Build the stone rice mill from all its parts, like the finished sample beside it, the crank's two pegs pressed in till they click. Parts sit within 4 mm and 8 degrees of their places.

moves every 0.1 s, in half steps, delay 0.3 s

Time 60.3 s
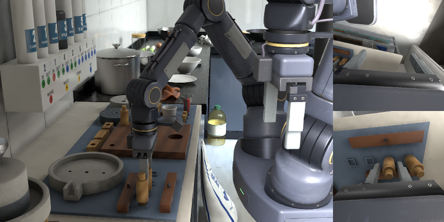C518 R487629505501600500488500401044e527523551 L546562410500600500504500400110e602506464

R504498502500500500460
R504498502
R501498502500500500460
hold
hold
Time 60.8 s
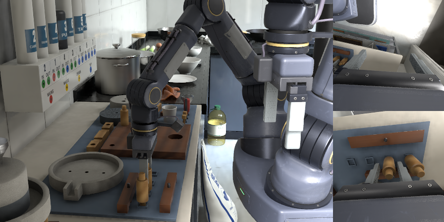C518 R487629505501600500488500401040e527522552 L546562410500600500504500400110e602506464

hold
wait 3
R502472503
R502446506
R494436522
R483444545
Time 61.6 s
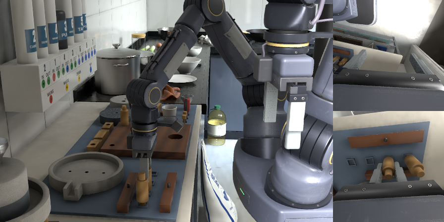C518 R487629505501600500488500401029e527522552 L546562410500600500504500400110e602506464

R471466569
R463488587
R460498597
R460500597501502502500
R463500595
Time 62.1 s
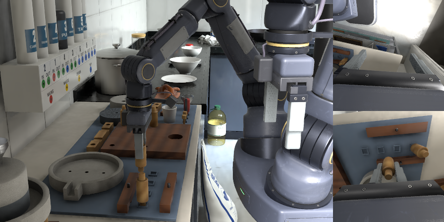C518 R482616516501600500488500401029e531517561 L546562410500600500504500400110e602506464

R460498597
R460498597
R460498597
R462500593
R460500594
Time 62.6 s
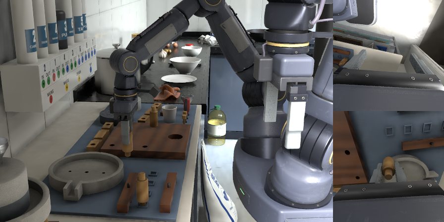C518 R470616542500600500487500401029e530517573 L546562410500600500504500400110e602506464

R461500591
R464500586
R472502570
R483504545
R491510524
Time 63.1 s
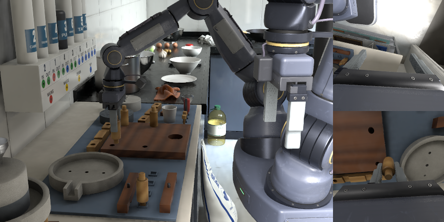C518 R459617567500600500487500401029e527521583 L546562410500600500504500400110e602506464

R496514511
R499512506
hold
hold
hold
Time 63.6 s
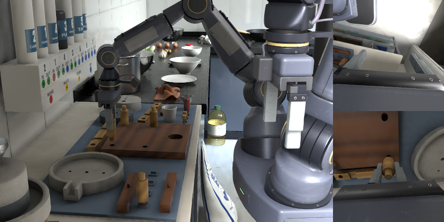C518 R455619576500600500487500401029e524524587 L546562410500600500504500400110e602506464

hold
hold
R502498499
hold
R502498499
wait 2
R503502500
R503508500500500497500
R501512502
R500514500
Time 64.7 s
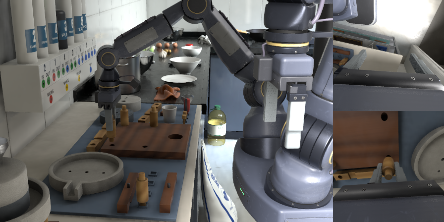C518 R455620576500600500487500401029e523524587 L546562410500600500504500400110e602506464

R502518499
R503520500
R503520500
R501518502
R501510502
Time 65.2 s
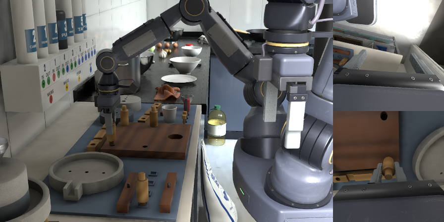C518 R455623576501600500487501401029e521526587 L546562410500600500504500400110e602506464

hold
hold
R503500500500500500515
hold
hold
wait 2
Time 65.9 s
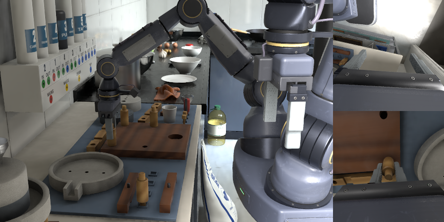C518 R455627576501600500487500401029e520527587 L546562410500600500504500400110e602506464

hold
R500484500
R500460500
R503436498
R504422495
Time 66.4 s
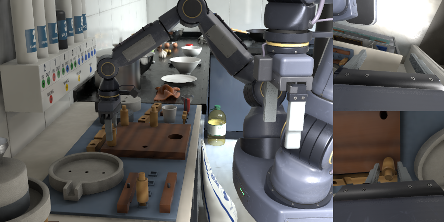C518 R455627576502600500487501401044e520527587 L546562410500600500504500400110e602506464

R511428477500498500500
R519448449500494500500
R529470421500492500500
R534488408500492500500
R536498407500492500500
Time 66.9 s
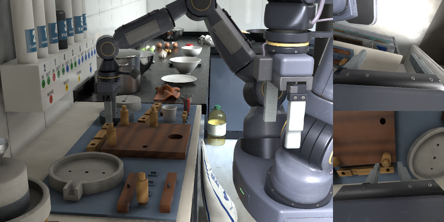C518 R456610573501600500488500401044e526522586 L546562410500600500504500400110e602506464

R535500402500492500500
R536500401498492501500
R536498404498492501500
R536498404500490500500
R536500401500490500500
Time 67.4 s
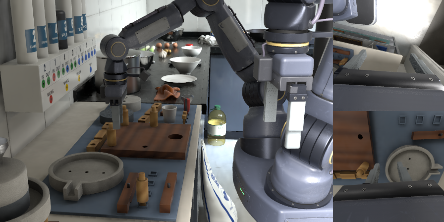C518 R465608547501600501496501400044e529518578 L546562410500600500504500400110e602506464

R534500405500492500500
R534500405497492500500
R536498404498492501500
R536498401498492501500
R535500402500490500500
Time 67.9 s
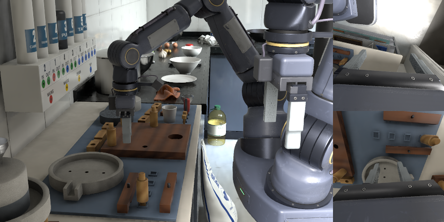C518 R474608520501600501504501400044e530518566 L546562410500600500504500400110e602506464

R534502405500490500500
R530514423498492501500
R520534453
R509536481
R504520495
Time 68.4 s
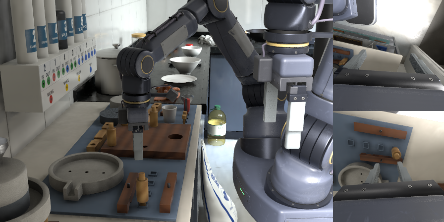C518 R483609494500600501513501401044e529521551 L546562410500600500504500400110e602506464

hold
hold
hold
hold
R502498503
R502498506
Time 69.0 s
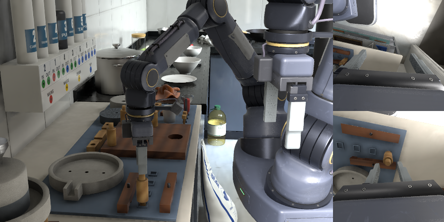C518 R485615489500600500514500401044e528523546 L546562410500600500504500400110e602506464

hold
hold
hold
R502516503
R502534503
R502544503
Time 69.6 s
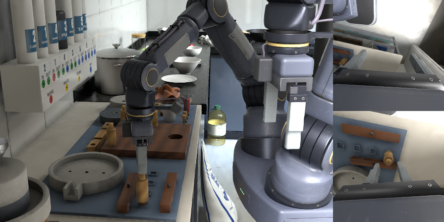C518 R485615490500600500514500401044e528523546 L546562410500600500504500400110e602506464

R502548503
R502546503
R502538503
R501522502
R501506502
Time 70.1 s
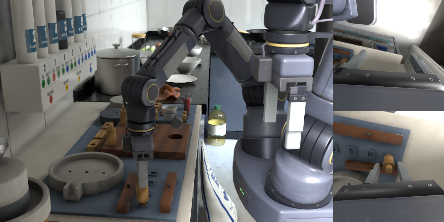C518 R485625490500600500514500401044e526526544 L546562410500600500504500400110e602506464

hold
R501498502500500500460
R501498502500500500460
R501498502500500500460
R502498503500500500463
hold
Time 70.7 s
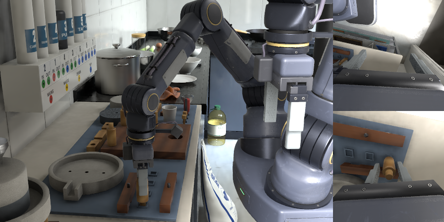C518 R485629490500600500514500401044e524528543 L546562410500600500504500400110e602506464

hold
hold
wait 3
R502474506
R501452514
R500456547
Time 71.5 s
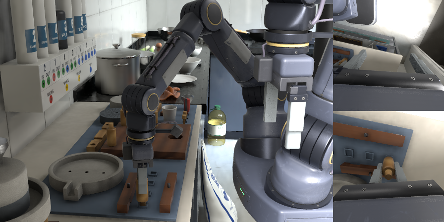C518 R485629490500600500514500401029e524528543 L546562410500600500504500400110e602506464

R501476582
R498486601
R499490603
R499492603
R499492603
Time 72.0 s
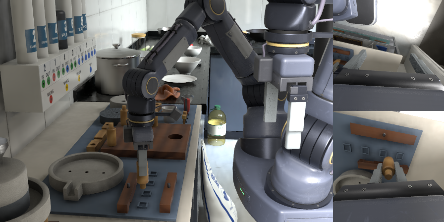C518 R484621502500600500514500401029e527522551 L546562410500600500504500400110e602506464

R498490606
R499490603
R498492601
R499492600
R499492603
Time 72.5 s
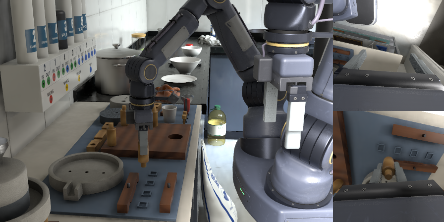C518 R484619530500600500514500401029e532516570 L546562410500600500504500400110e602506464

R500490602
R499492600
R498492596
R500496574
R500500550
